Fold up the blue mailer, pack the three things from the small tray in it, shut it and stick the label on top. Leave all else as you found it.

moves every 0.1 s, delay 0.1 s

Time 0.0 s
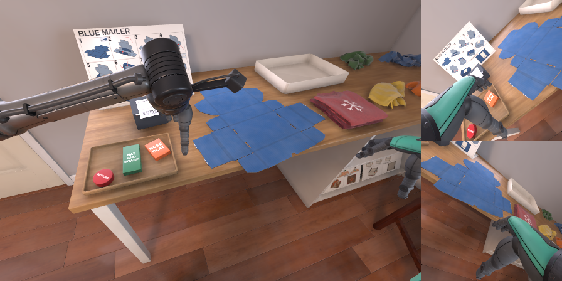C545 R614589315501600501479500598096t515488623i521606624m504606625r487607622l472604602e618490225 L492575331501600500522500402096t515512623i521394624m504394625r487393622l472396602e417543275 E488535

hold
R500497500e499495501 L500497500e502503499
R500490499e497485504 L500490499e505506497
R500482499501500500500e496474506 L500482499501500500500e507503494
R500476499e496469506 L500476499e509497492
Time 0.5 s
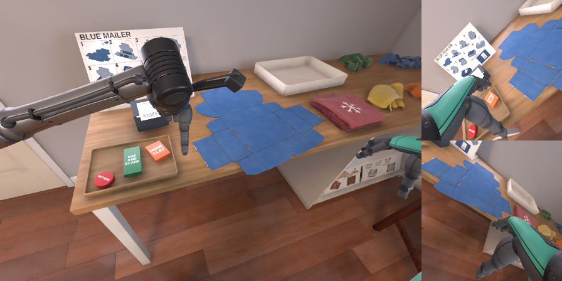C544 R613589316501600501479499598096t515488623i521606624m504606625r487607622l472604602e616488228 L491575332501600501522501402096t515512623i521394624m504394625r487393622l472396602e419548275 E488535

R500473499e496468505 L500472499e510493493
R500475499e496470505 L500474499e509492493
R500479500e498474504 L500479500e507490493
R501481500e500477504 L499482501e506489493
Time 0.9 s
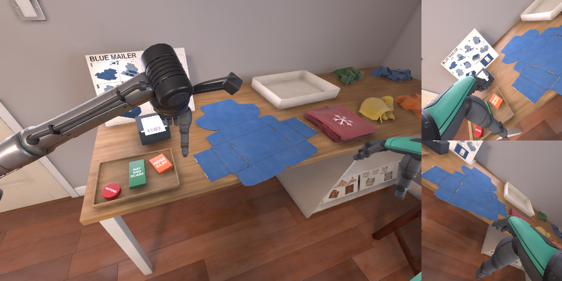C542 R612589321501600501479499598096t515488623i521606624m504606625r487607622l472604602e614487235 L490575337501600501522501402096t515512623i521394624m504394625r487393622l472396602e421556277 E488535

R500480500e500476504 L500481500e507489493
R500479500e499475504 L500480500e508489493
R500480500e499476505 L500481500e508489493
R500480500e499476505 L500481500e509491493
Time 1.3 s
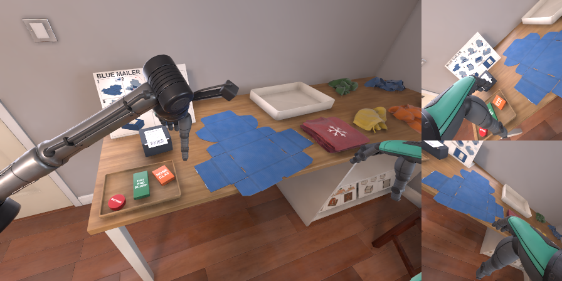C540 R611591325501600501479499598096t515488623i521606624m504606625r487607622l472604602e613487241 L489577341501600501522501402096t515512623i521394624m504394625r487393622l472396602e424561278 E488535

R500483500e500478506 L500484500e510493492
R500489500e502483507 L500491500e510498492
R500497500499500500500 Le509505495
L500501500
